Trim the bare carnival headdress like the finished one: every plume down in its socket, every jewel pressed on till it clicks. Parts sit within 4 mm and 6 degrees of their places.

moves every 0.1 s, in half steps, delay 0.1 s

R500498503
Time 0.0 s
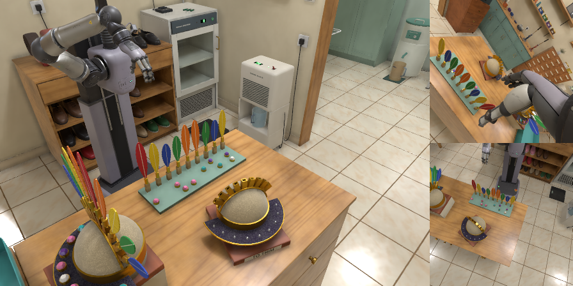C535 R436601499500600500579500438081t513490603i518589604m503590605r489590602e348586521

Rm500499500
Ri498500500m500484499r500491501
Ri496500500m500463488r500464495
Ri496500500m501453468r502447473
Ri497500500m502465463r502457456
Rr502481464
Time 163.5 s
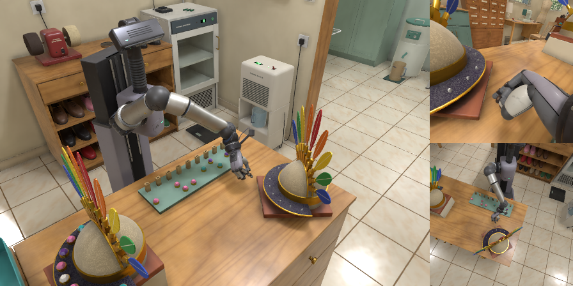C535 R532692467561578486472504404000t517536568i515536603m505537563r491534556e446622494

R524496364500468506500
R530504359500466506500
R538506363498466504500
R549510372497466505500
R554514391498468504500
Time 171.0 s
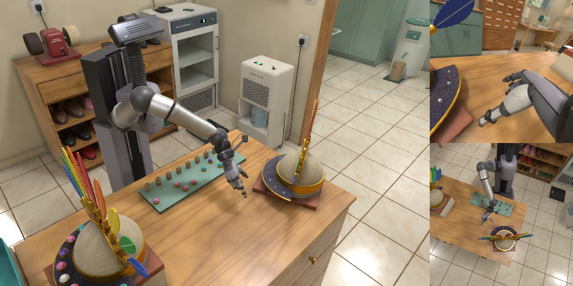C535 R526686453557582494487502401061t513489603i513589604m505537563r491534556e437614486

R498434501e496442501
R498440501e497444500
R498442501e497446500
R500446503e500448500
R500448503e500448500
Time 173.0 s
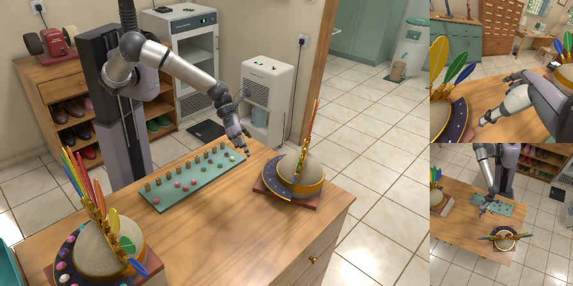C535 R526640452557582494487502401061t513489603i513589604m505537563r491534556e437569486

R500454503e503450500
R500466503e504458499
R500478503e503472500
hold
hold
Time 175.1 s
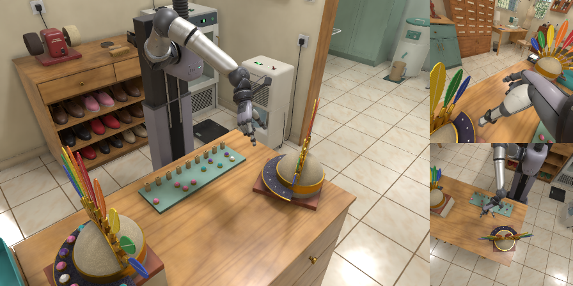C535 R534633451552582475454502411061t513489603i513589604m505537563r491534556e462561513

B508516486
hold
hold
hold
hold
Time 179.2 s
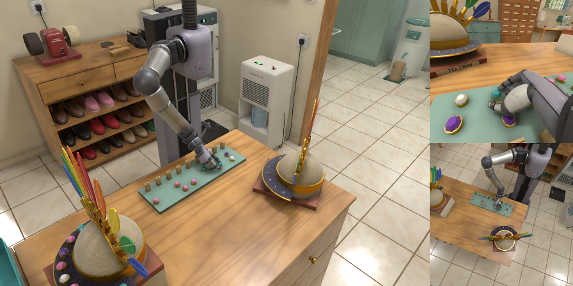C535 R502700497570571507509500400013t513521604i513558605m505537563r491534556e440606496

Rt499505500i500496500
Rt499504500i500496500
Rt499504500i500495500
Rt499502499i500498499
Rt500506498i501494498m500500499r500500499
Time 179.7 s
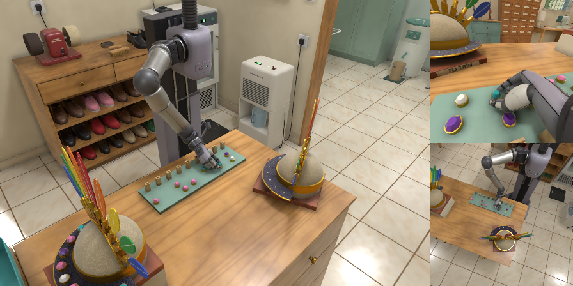C535 R502700496570571506509500400009t513524605i513556606m505537563r491534556e440606496

Rt501511497i502490497m500500497r500500497
Rt500508498i501493499
R502496501t500505499i500497500m500500497
R507472499m500500497r500500498
R520450501500504500500i500496499r500500498
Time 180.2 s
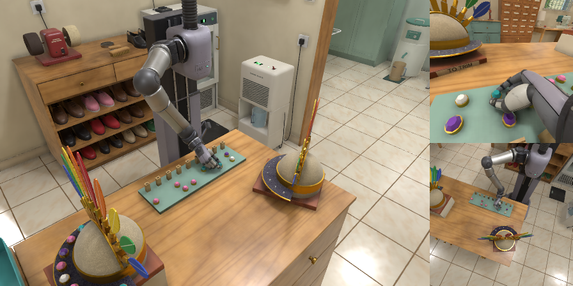C535 R502699496570571506509500400008t513525604i513556606m505537559r491534553e440605496

R555442507498514499500t500504499m500500498r500500498
R593452513498524499500
R622464517497530501500
R636472518499532502500
R638474517500534500500
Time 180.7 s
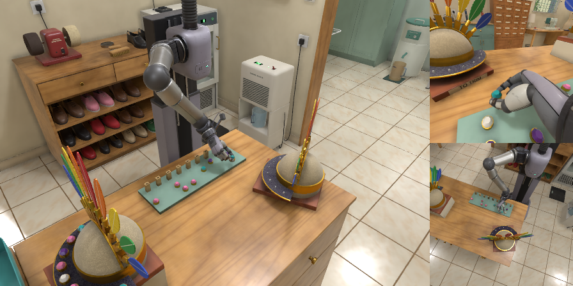C535 R521689498570571495493499400009t513525604i513555605m505537557r491534551e455602496

R638472517500534500500
R638470517500536500500
R638468517500536500500
R638474517500536500500
R637482514500536500500
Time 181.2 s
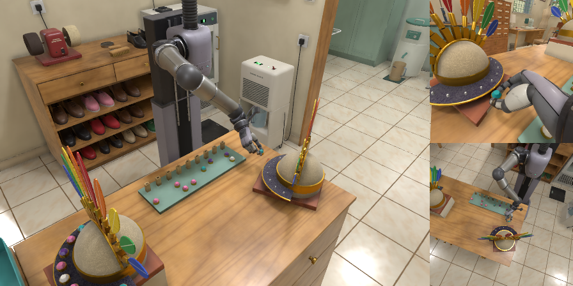C535 R550684500567571477468499405009t513525604i513555605m505537557r491534551e481606504

R630494510501532498500t501505498i501494498m500500499r500501499
R618502504501530498500t501507498i501493498
R602510500501526498500t501508498i501492498m500500498r500501498
R590514496500522500500t500509498i501492498m500500498
R578514494500518500500t501510497i502491497r500501498
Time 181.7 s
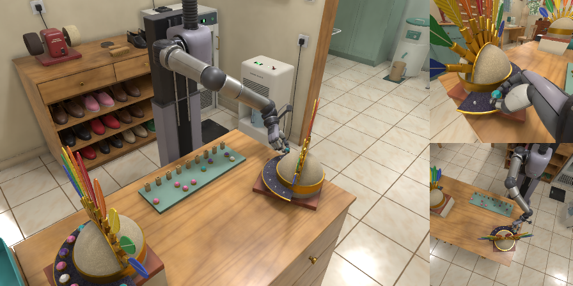C535 R575685500560571463448500414008t513525604i513555605m505537555r491535549e500615521

R565512494500514500500t501510497i502490497m500501498
R540506497
R519502499
R505498498499502497500t501508498i501492498r500500499
Rt500505499i500495499
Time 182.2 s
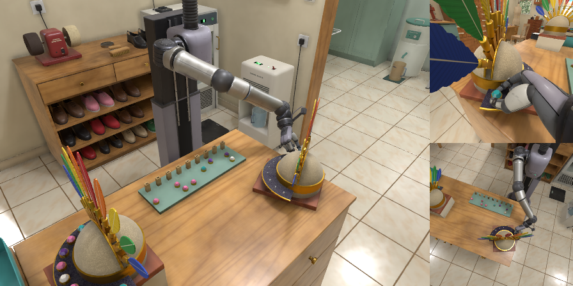C535 R583686499558571460443500418008t513526604i513555605m505538553r491536547e506622531

Rt500503499i500496499m500500501r500500501
Rm500499502
R497502501r500499502
R497504501m500500502
R496510503
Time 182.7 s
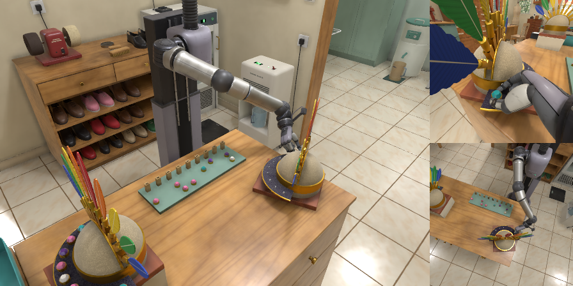C535 R583687499558571460443500418009t513525604i513555605m505537555r491535549e506622531

R499512502
R499512502t500502500i500498500
Rt500499500i500499500m500500499
R499502502t500498500i500501500
Rt500497500i500503500
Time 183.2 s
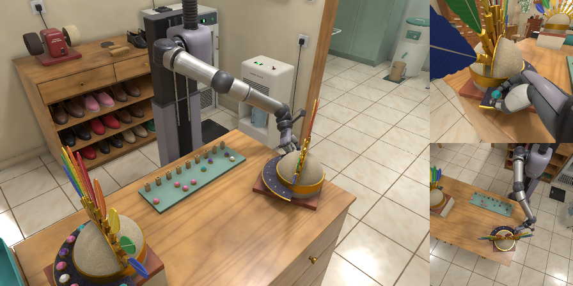C535 R583689499558571460443500418011t513523604i513556605m505537555r491535549e506624532

hold
Rt500498500m500499501
Rt500498500i500501500m500499504r500499503
Rt500498500i500501500m500500505r500499505
R499490502m500500505
R499474502m500500504r500500503
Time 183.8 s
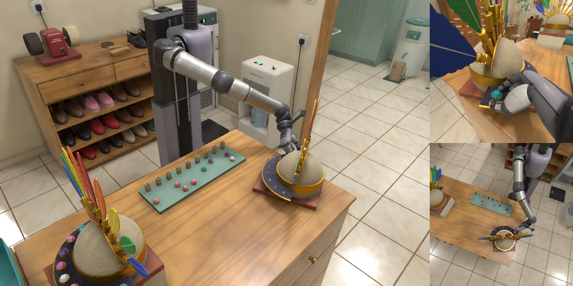C535 R583689499558571460443500418015t513520604i513559605m506536559r492534553e506624532

R506466510m500500502r500500502
R515468524m500500502
R517482532
R513494523
R505508512
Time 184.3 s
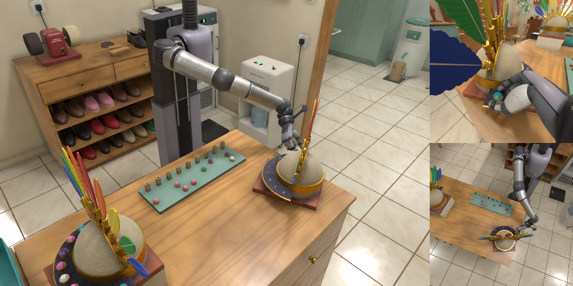C535 R585684503558570459443500418016t513520604i513560605m506536562r491534555e507621533

R501520503
R499528502
R500534504
R501536503
Ri498502500
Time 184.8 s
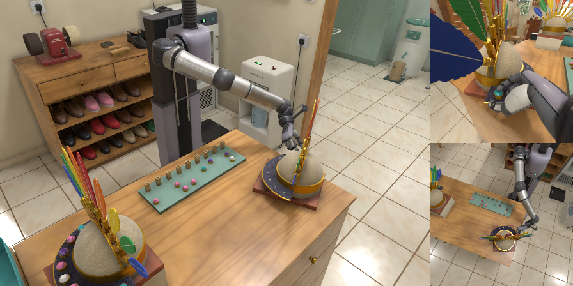C535 R585686503558569458442499418015t513520604i515558605m506536563r491534555e508624536

R504532502505498503500i497502500
Ri496503501
Ri495503501
hold
R504524502i494503501
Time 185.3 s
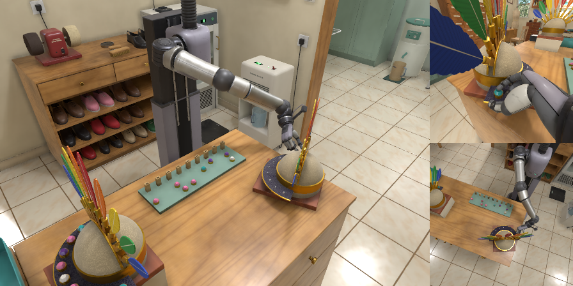C535 R585686503558569457443497418015t513520604i515559605m506536563r491534555e508624537

R502500501
R491474500i494503501
R454464493508504502500e466448423
R408460485509506500500
R374474481509508500500i500499499
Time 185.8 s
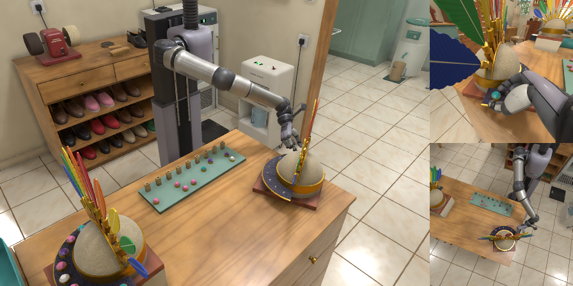C535 R579682502557571459442500419017t513520604i511562606m506536563r491534555e504617526

R359494479508510502500i501498499
R357512476507512504500
R358520472507512504500
R359522466506512506500
R360520462504512505500
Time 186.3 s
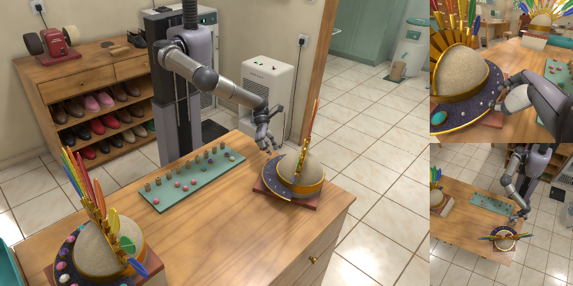C535 R550683497553574459436503423016t513519604i512560605m506536563r491534555e487610508

R362518456504514505500e404492447
R364518453504514505500
R364516453504516505500
R363518454503514506500
R365518455503514506500
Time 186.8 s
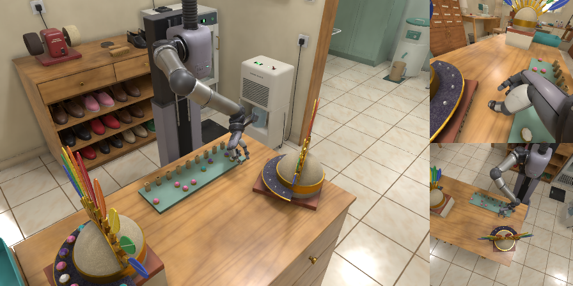C535 R521688486546577457429503430016t513519604i512560605m506536563r491534555e466608498

R365518455503514506500
R368518455503516506500
R367518456503516506500
R373518457503514506500e398498500
R380516461503514506500e402500505
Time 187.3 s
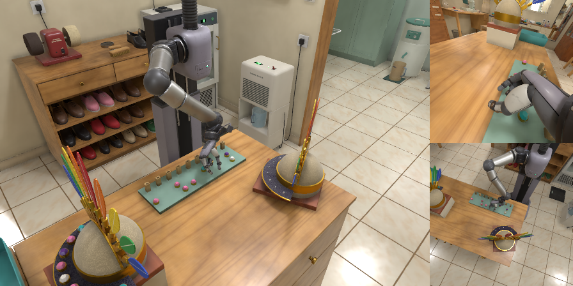C535 R492692476538580454422502438016t513519604i512560605m506536563r491534555e445606496

R401514468502512505500e418502509
R425512476500510504500
R455508487
R479502493
hold
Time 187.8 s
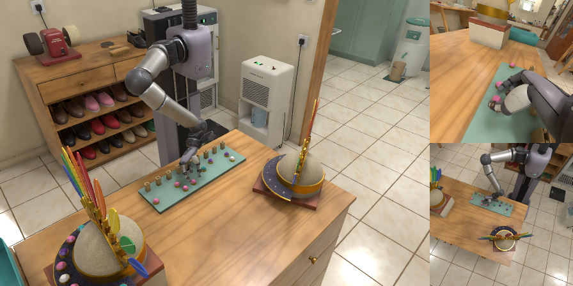C535 R477694471533582453418500443016t513519604i512560605m506536563r491534555e433606497

hold
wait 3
R501510503
R500522504
R500530504
R500530504
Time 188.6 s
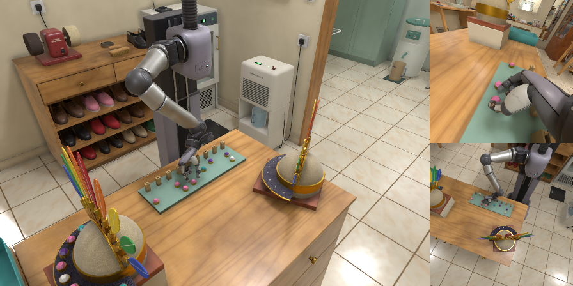C535 R477696472533582453418500443016t513519604i512560605m506536563r491534555e434608497

R501520503
hold
R501502503
Rt500503500i500497500
Rt500504500i500496500
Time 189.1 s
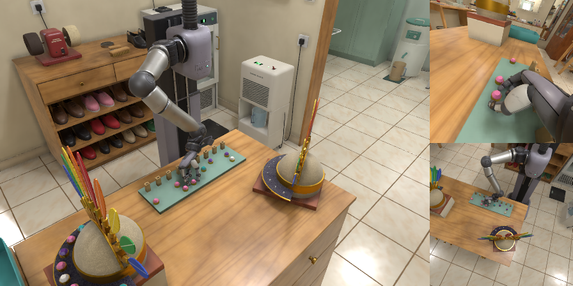C535 R477700472533582453418500443016t513520604i513560605m506536563r491534555e436609496

hold
Rt499504500i500495500
Rt499503500i500494500
Rt499503500i500494500
Rt500503500i501492499
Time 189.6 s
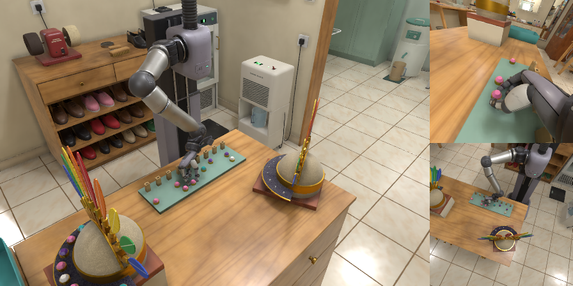C535 R476700472533582452418500443010t512525604i513558606m506536563r491534555e436609496

Rt500504500i501491499
Rt500502499i500493498
Rt501507498i501490497m500500498r500500499
Rt501511496i502486495m500500497r500500497
Ri502487496
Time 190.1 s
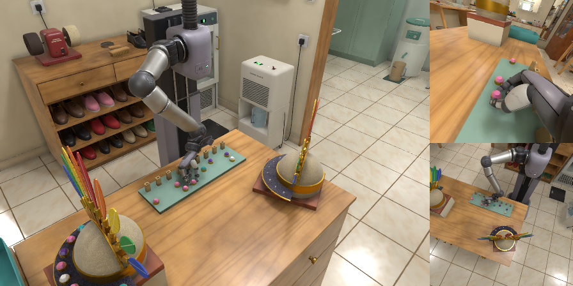C535 R477700472533582452418500443008t513525604i513554606m506536561r491534554e436609496

R502496501t501511497m500500497
R508476502m500500497r500500498
R520454506500498500500t500509498i501490497r500500498
R552444517500494500500t500507498i501493498m500500497r500500498
R583450526500490500500t500506499i501495499r500501498
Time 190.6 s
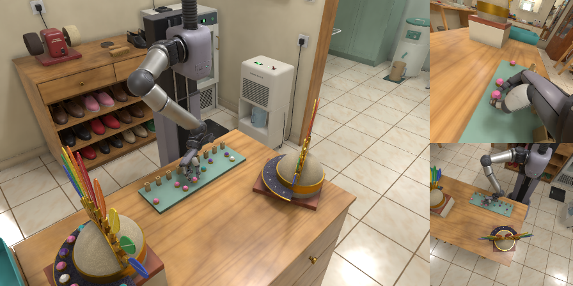C535 R480694473534582453419500442008t512525604i513554605m506536557r492534550e435606496

R612466532499486502500m500501498
R624478534499484502500m500501500
R628486536500484500500
R627486538500484500500e595508505
R625482537500484500500
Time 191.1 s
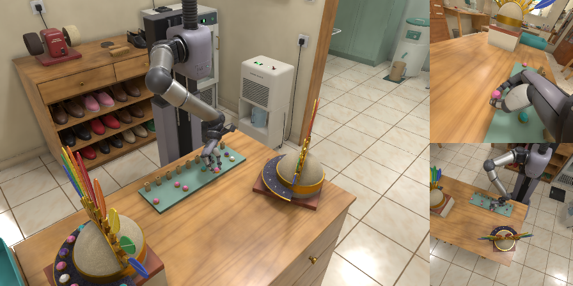C535 R505689479538582457425499434009t512525605i513555606m506537556r491535549e455605496

R625478537500482500500
R625476537500482500500
R627476538500482500500
R627478538500484500500
R627478538501484498500
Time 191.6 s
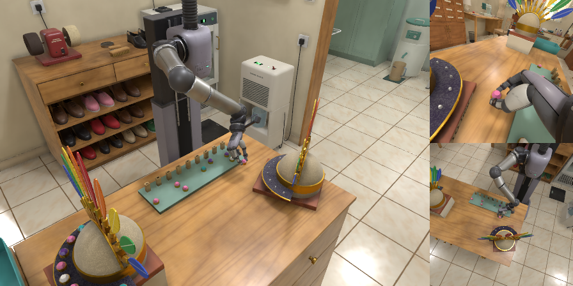C535 R531685487542582462434499425009t512525605i513555606m506537556r491535549e474606501

R624482539501482498500
R624488539501482498500t501507498i501492498
R621496537500482500500t501508498i501491498
R615506534500484500500t501507498i501493498m500500499
R601512531500486500500t501508498i501491498
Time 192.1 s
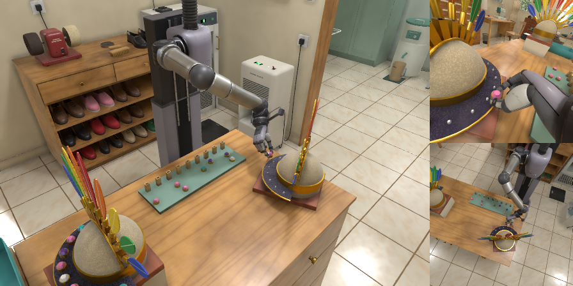C535 R557683495547582468444500417008t513525604i513555606m506537555r491535549e490609511

R585514527499488497500t501509497i501490497r500501499
R570512521499490497500t501510497i501489497m500500498
R557510517499492497500t501511497i502488497r500501498
R536508513t501508498i501492498
R519502508t501506499i501495499m500500501r500499500
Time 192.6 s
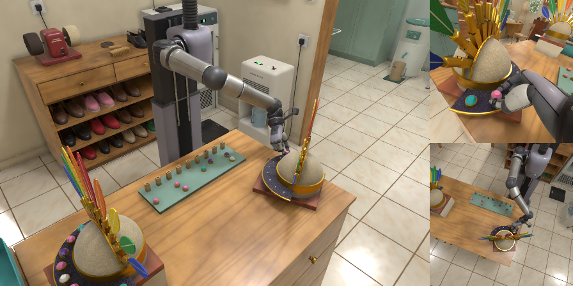C535 R572686499549582471449500414008t513525604i513554606m506537553r491536547e499614520

Rr500499501
Rm500500502r500499502
Rt500506498
hold
hold
hold
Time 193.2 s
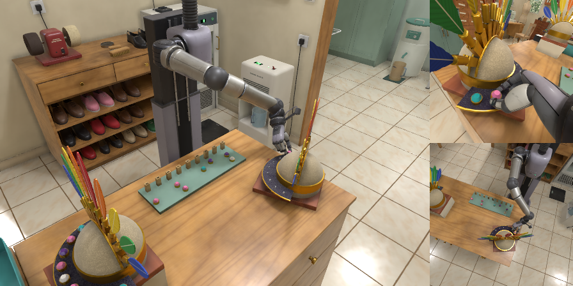C535 R573686499550582471450500414008t513525604i513555606m506537555r491535549e500614520

R497498501
hold
R497498501
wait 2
R500504500
R502508501
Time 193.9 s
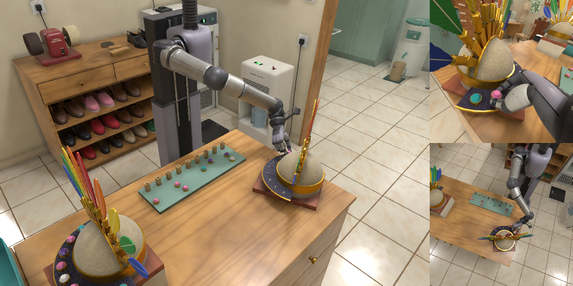C535 R573686499550582471450500414008t513525604i513555606m506537555r491535549e500614520

R501512503
R501512503t500504499i500495499m500500501
R499508502t500501500i500498500
Rt500499500i500501500m500500499
R499502502t500498500i500502500m500500499
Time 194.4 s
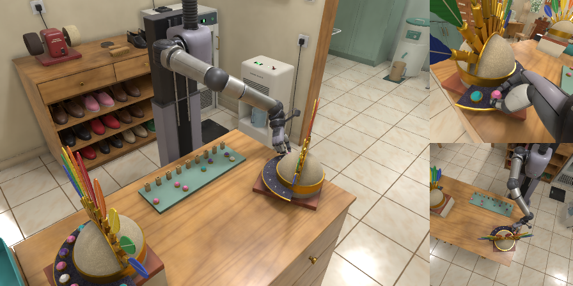C535 R573689499550582471450500414010t512524604i512555606m506537556r491535549e500616521

Rt500497500i500504500
Rt500496500i500505500
Rt500497500i500505500m500500501r500500501
Ri500502499m500499504r500499503
Ri500500499m499500505r500499504
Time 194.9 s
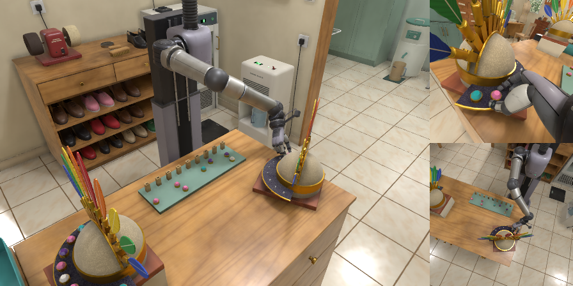C535 R573689499550582471450500414017t512520604i513561606m506537555r491535550e500616521

Rm499500505r500499504
R499496502i500499500m500500504r500500503
R499482502m500500502r500500502
R502468505m500500501e498490492
R508466518m500500501r500500501
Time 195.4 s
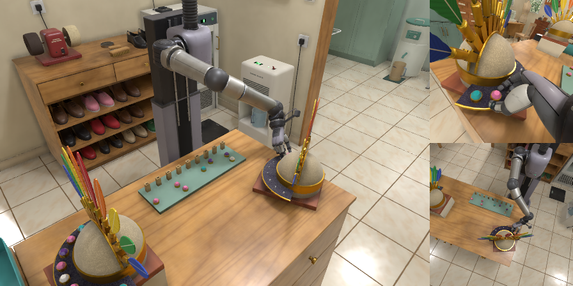C535 R573688499550582471450500414016t512520604i513560605m505537562r492534555e500615520

R517474532
R514488530
R510502519
R503516506
R499524502
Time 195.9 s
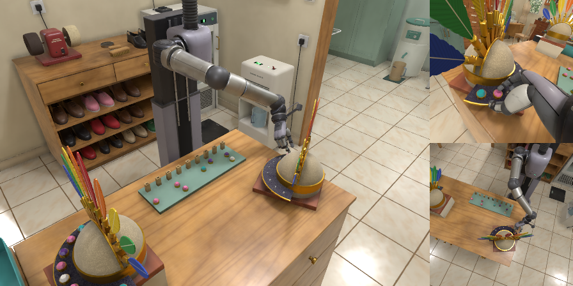C535 R576685504550582471450500414016t512520604i513560605m505536562r492534555e501615522

R499530502
R501536503
R503534504
R504534502505498503500
Ri497503501
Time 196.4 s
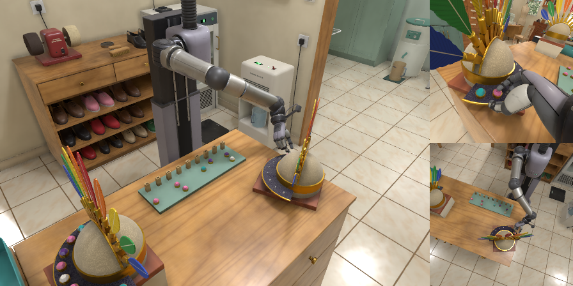C535 R575686503550580468449498414015t512520604i515558604m505537562r492534556e502617524

R504532502
Ri497504502
hold
R504518502i496505502
R504494502
R485476503508498502500i495505501
R448468509509498505500i495505500
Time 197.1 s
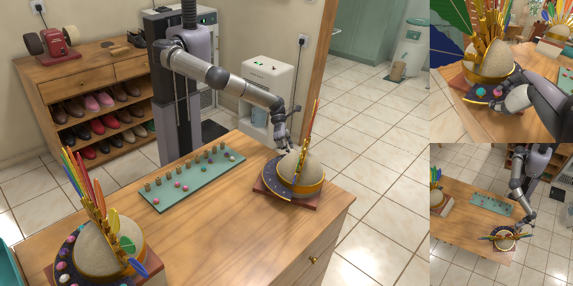C535 R575685504549582470450499413016t512519604i513559606m505537562r492534556e501615522

R411474514507498508500i497502500
R388498519508496511500i500498499
R380520520508496511500i501497499
R378528521507496513500i501497499
R375528522507496513500
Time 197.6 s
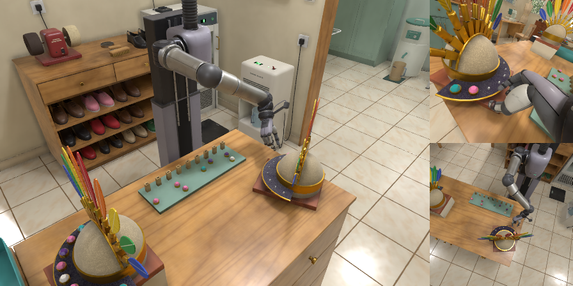C535 R556684507545586476452500412017t512519604i512560605m505537562r492534556e490608510

R375526522506496514500
R375526522506496514500e439496461
R375526522508496515500e439498465
R377524523507496513500e440500468
R381524523507496513500e445504475
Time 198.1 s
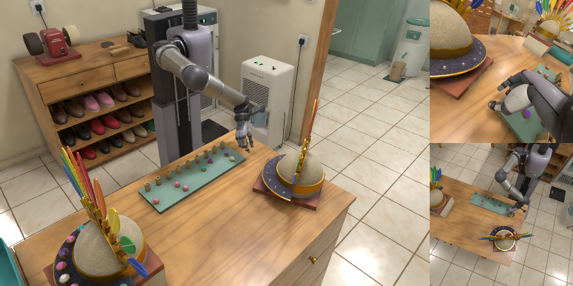C535 R529690511537591481455500411016t512519604i512560605m505537562r492534556e477606502

R397522520505496512500
R416518517503496511500
R443512513502498508500
R471506507
hold
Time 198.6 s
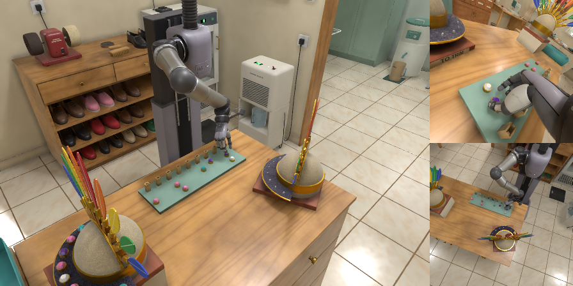C535 R511694515531594485458500409016t512519604i512560605m505537562r492534556e470607499

hold
hold
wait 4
R504512502
R503522504
R504532505
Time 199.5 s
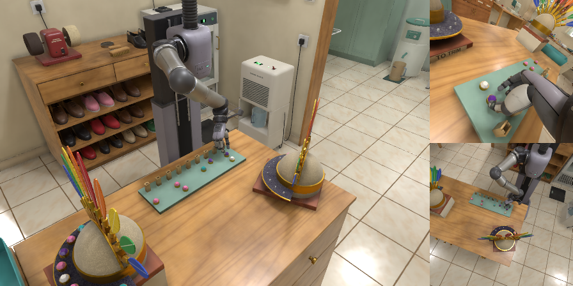C535 R510695515531594485457500410016t512519604i512560605m505537562r492534556e471608500

R503530504
R503520504
R502510501
hold
Rt500503500i500496500
